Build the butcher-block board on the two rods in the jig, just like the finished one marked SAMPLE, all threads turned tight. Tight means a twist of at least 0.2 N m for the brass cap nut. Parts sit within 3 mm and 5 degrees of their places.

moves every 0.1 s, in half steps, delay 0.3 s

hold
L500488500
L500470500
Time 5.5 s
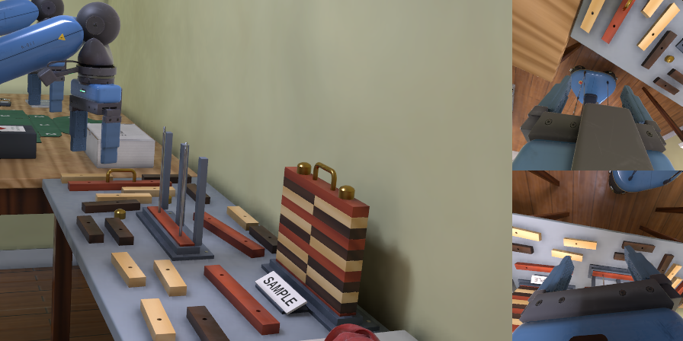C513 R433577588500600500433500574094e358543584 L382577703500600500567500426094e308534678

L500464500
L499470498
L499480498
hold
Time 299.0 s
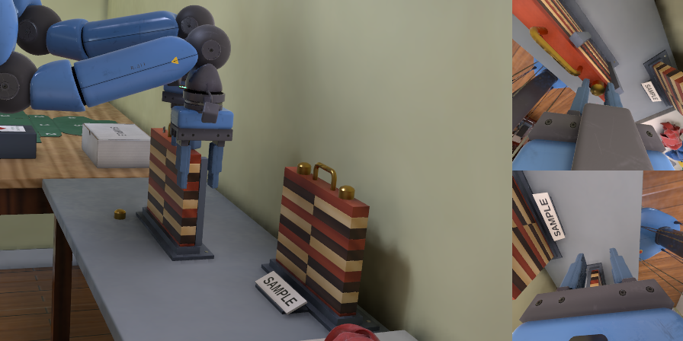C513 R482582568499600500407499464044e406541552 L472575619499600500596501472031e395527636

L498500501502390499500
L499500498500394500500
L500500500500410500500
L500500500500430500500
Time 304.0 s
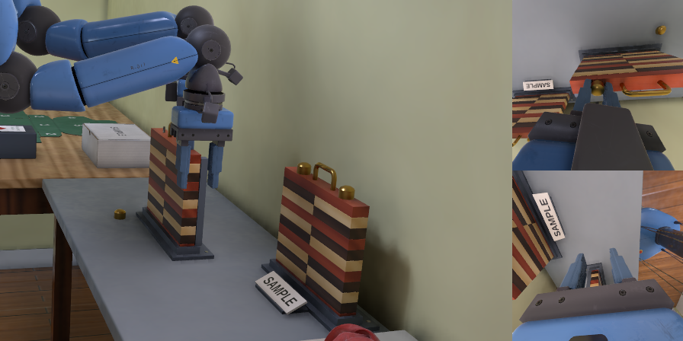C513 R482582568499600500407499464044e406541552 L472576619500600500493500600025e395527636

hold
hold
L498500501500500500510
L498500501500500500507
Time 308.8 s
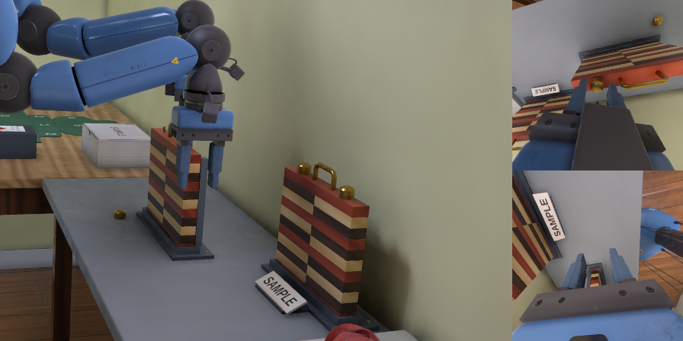C513 R482582568499600500407499464044e406541552 L472572620500600500501500600040e395527636

L467498511497426500500
L465510512497420500500
L465516512498418501500
L467520511498416501500
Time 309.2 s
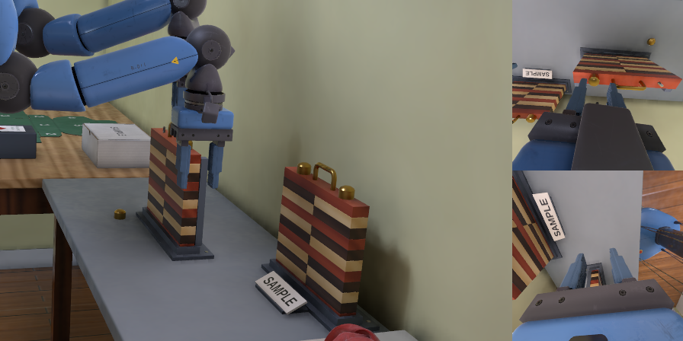C513 R482582568499600500407499464044e406541552 L467564621502600499460501592040e391529637

L467520511498416501500
L468520512498416504500
L471520515498416504500
L472522517500416503500
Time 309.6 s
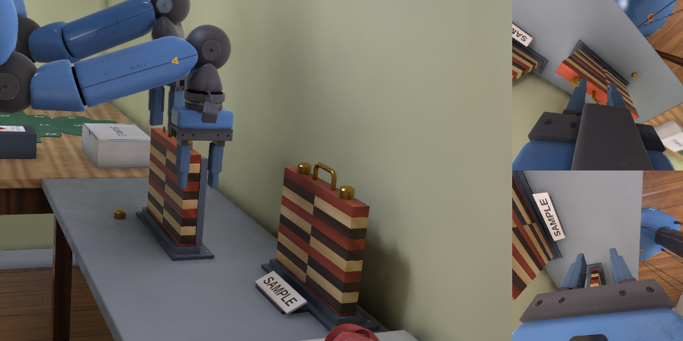C513 R482582568499600500407499464044e406541552 L460568623502600499413502550040e384534639

L475526520500416503500
L477528523500418503500
L478532527500418503500
L480536528501418502500
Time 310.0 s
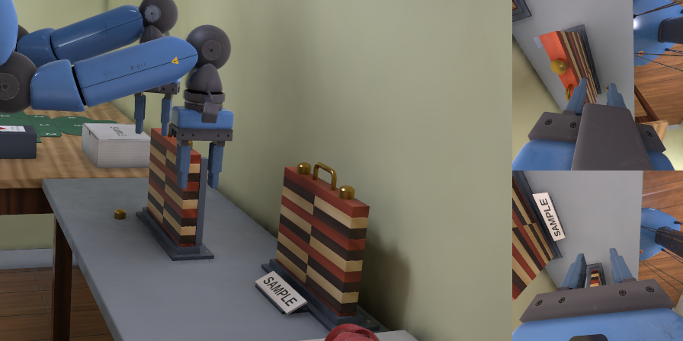C513 R482582568499600500407499464044e406541552 L454573627500600499401500487040e378537641

L483538529501420502500
L485538532501420502500
L487540533501420502500
L487538533503420500500
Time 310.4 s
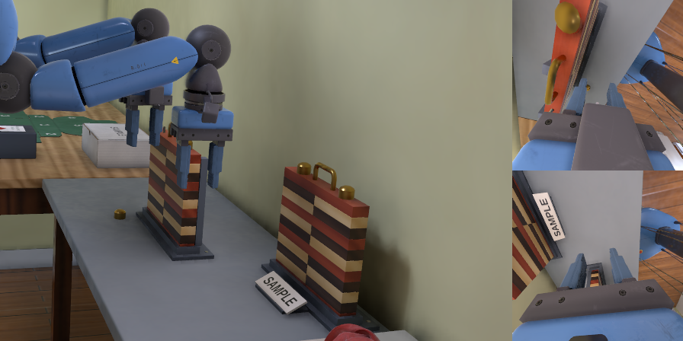C513 R482582568499600500407499464044e406541552 L450580632499600499422499437040e373539643

L485536532502420499500
L485532532502418499500
L485530532502418499500
L485528529502418499500
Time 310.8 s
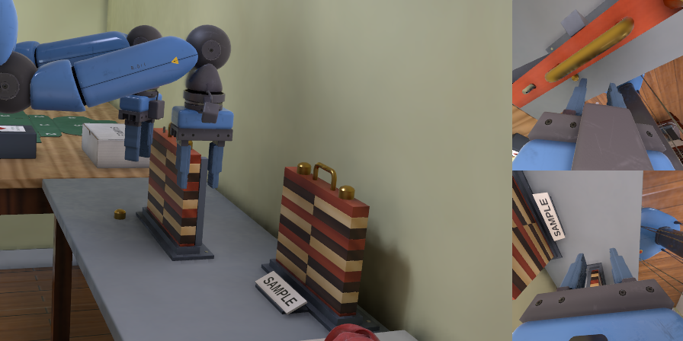C513 R482582568499600500407499464044e406541552 L446590640499600500480500402040e367541645

L484526527500418500500
L483524529500418500500
L483524529502416499500
L480528526500416497500
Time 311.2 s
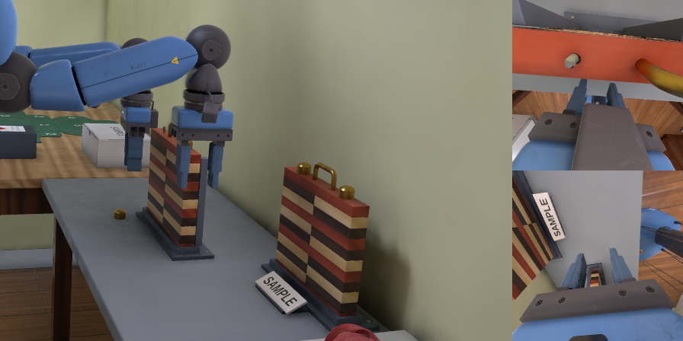C513 R482582568499600500407499464044e406541552 L443596646500600500535500406040e364542647

L480530526499418498500
L478532527500420500500
L480534526500420500500
L486534526500418500500
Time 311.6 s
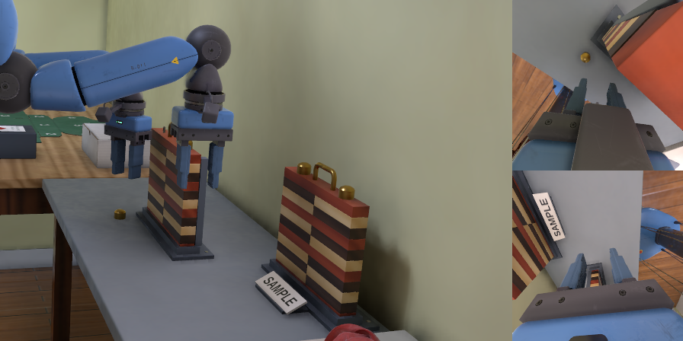C513 R482582568499600500407499464044e406541552 L438603653501600500588499452040e358544648

L491532524500424500500
L497528521500436500500
L503520516500452500500
L506512510501470502500
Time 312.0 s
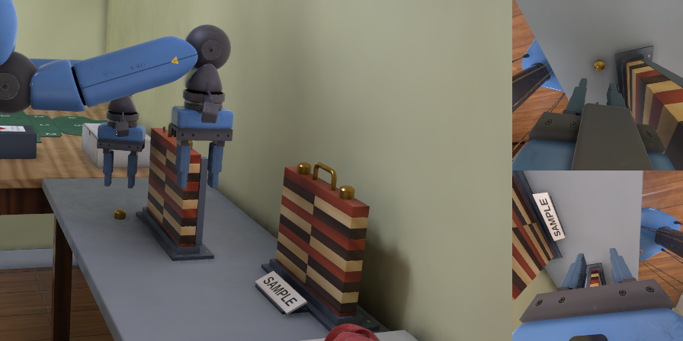C513 R482582568499600500407499464044e406541552 L435610658500600500599500511040e356544649

L502506506501484502500
L501500502500494500500
hold
hold
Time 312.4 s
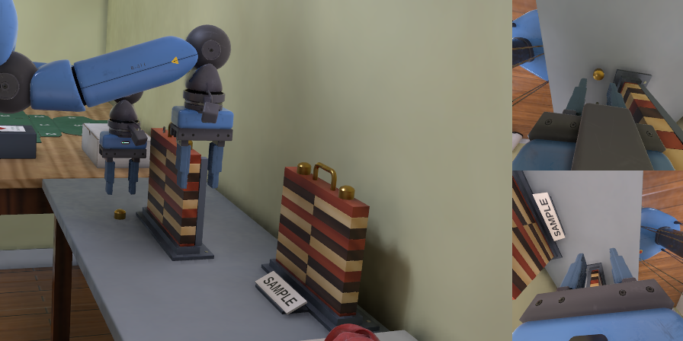C513 R482582568499600500407499464044e406541552 L436613661499600500593501536040e357544649

hold
hold
L498500501500494500500
L500502503500490500500
L500510503500486500500
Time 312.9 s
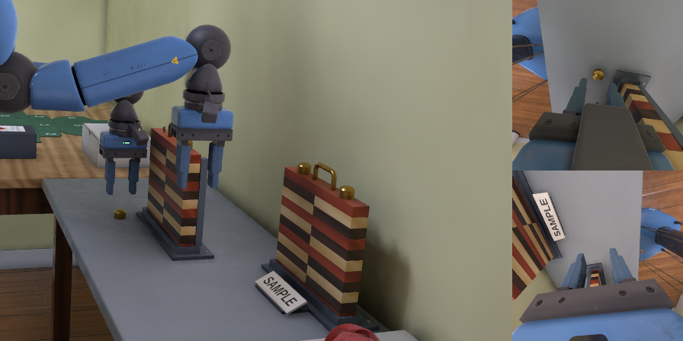C513 R482582568499600500407499464044e406541552 L436613661499600500593500537040e358544650

L498522501500484500500
L498540501500488500500
L500554500500494500500
L500550500
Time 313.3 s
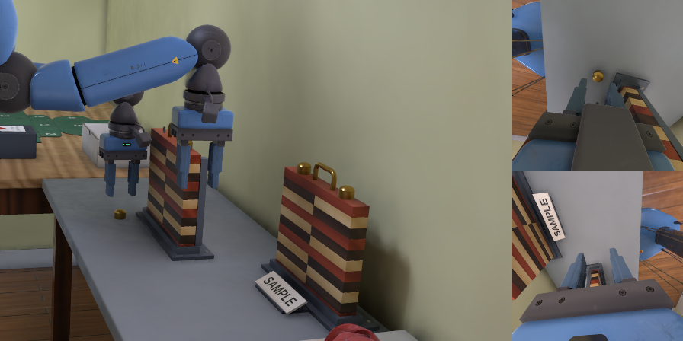C513 R482582568499600500407499464044e406541552 L435616662499600500589501547040e358544650

L500538500
L500520500
hold
hold
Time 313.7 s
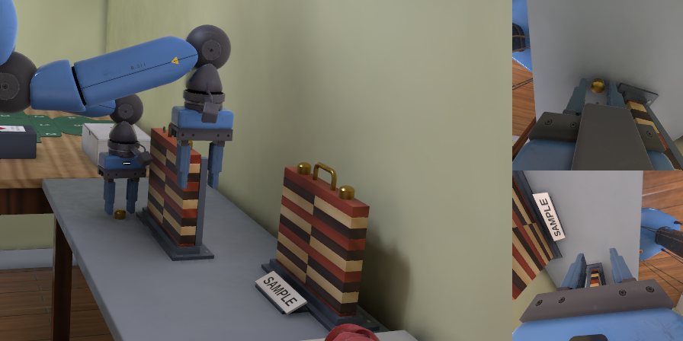C513 R482582568499600500407499464044e406541552 L435626662499600500587501549040e360543650

hold
hold
L500500500500500500460
hold
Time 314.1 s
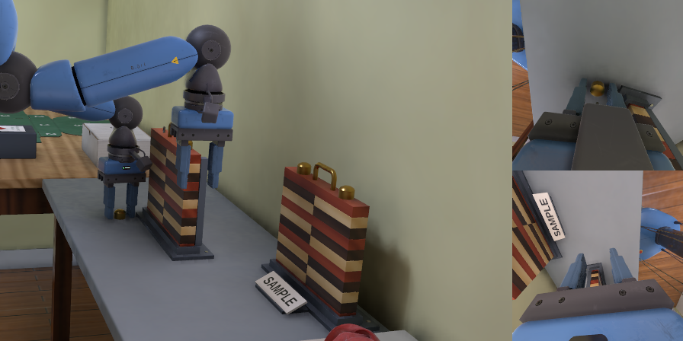C513 R482582568499600500407499464044e406541552 L435627662499600500587501549040e361543650

hold
hold
hold
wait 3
L500496500
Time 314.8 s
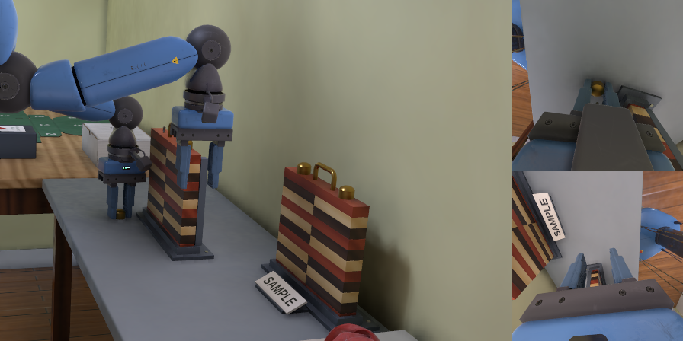C513 R482582568499600500407499464044e406541552 L435627662499600500587501549025e361543650

L500482500
L500466500
L497446497500496497500
L495430494502492496500
L495416488502478496500
